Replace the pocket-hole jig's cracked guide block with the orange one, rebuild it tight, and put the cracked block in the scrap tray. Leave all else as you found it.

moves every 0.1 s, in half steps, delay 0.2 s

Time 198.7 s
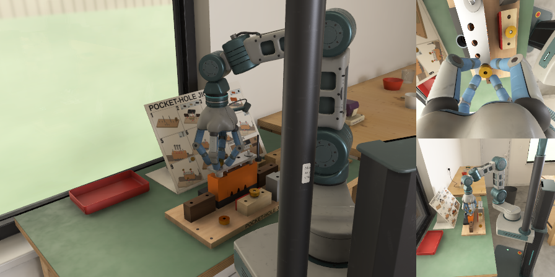C523 R505619500500600499497499400036t500472658i527500657m500527657r473500657e567532471

R500498500500402502500
R500498500500440500500
R500500500
hold
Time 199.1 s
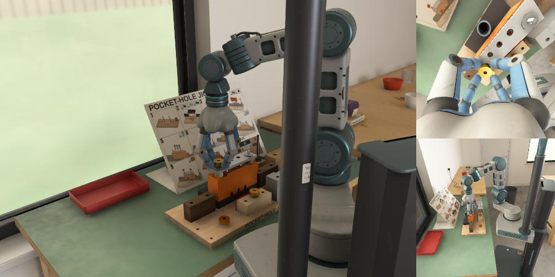C523 R504619500500600500567500426036t500472658i527500657m500527657r473500657e567532471

hold
Rt500506500i496500500m500496500r505500500
hold
R500500500500502500500t500506500i496500500m500496500
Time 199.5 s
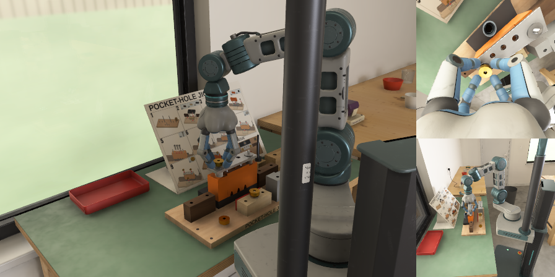C523 R504619500500600500569500428035t500473658i527500657m500527657r473500657e567532471

R500500500500508500500t500501499i496500500m500496500r505500500
R500500500500534500500t500500499i496500500m500496500r501500500
R502500500500562500500t500502499i499500500m500501500
R500500500500590500500t500506498i495500497m500495497r506500497
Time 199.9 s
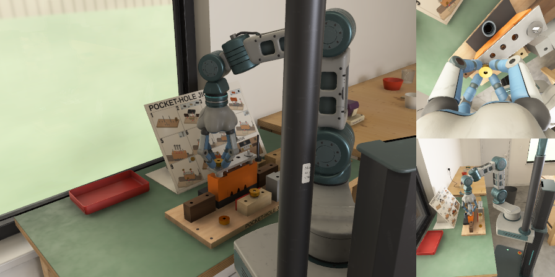C523 R504619500500600500561500421027t500477658i523500658m500523658r477500658e567532471

R500502500500610500500t500510497i490500495m500490495r513500494
R500500500500618500500t500512495i485500493m500485493r517500492
R500500500500620500500r515500493
R500500500500622498500e501502504
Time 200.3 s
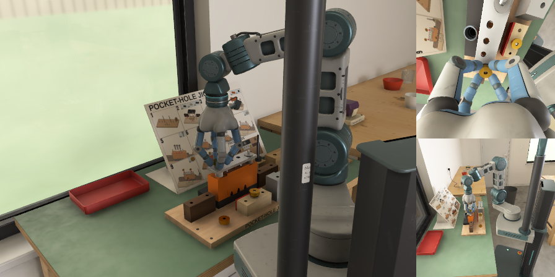C523 R504619500499600500491500400024t500479657i521500657m500522657r478500657e567532470

R500500500500622498500t500510496i487500494
R500500500500620500500
R500500500500620500500
R500500500500620500500
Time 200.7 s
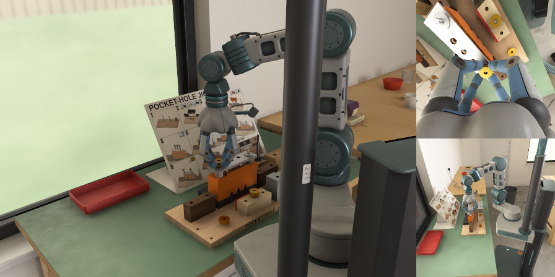C523 R504619500500600500417500445024t500479657i521500657m500522657r479500657e567532471

R500500500498620500500
R500500500498622500500
R500500500500622500500
R500500500500620500500
